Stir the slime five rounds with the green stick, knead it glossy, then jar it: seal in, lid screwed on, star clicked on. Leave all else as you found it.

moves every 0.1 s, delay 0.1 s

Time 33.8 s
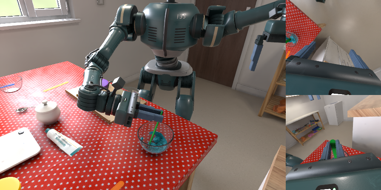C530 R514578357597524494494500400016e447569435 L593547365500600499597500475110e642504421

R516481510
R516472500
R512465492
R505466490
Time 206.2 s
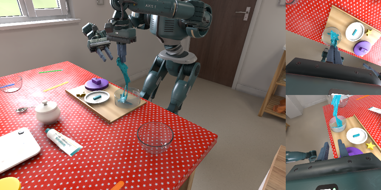C530 R456574471554557438425500434030e430568575 L479561423500600500417500556000e551517444

L499514496
L499514496
L499514496
L499512497
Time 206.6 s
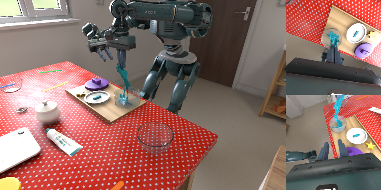C530 R456574471554557438425500434030e430568575 L478567422500600500417500556000e550520444

L499509498
L499505499
hold
hold
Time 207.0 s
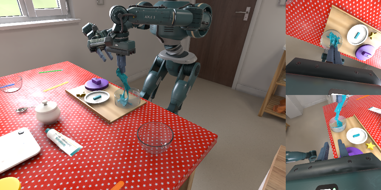C530 R456574471554557438425500434030e430568575 L478570421500600500417500556000e550522444

L500504500
L501508500e502500499
L502513500
L502515501
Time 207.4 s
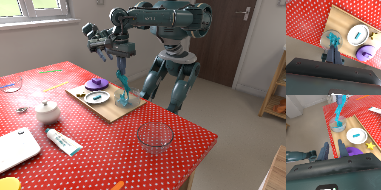C530 R456574471554557438425500434030e430568575 L478573421500600500417500556000e550522444

L501517502
L501517501
L502517501
L502517501
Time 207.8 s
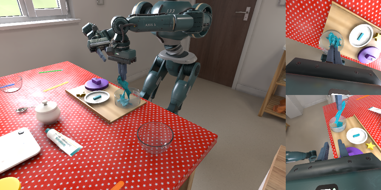C530 R456574471554557438425500434030e430568575 L479581422500600500417500556000e551526443

L502517501
L501517501
L501514501
L501511501
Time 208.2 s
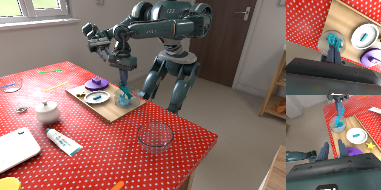C530 R456574471554557438425500434030e430568575 L479587422500600500417500556000e552529442

L501506500
hold
hold
hold
L500504500
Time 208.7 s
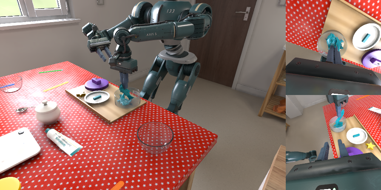C530 R456574471554557438425500434030e430568575 L480589422500600500417500556000e553530442

L501508501
L501512501
L501514501e501504499
L501516501e501504499
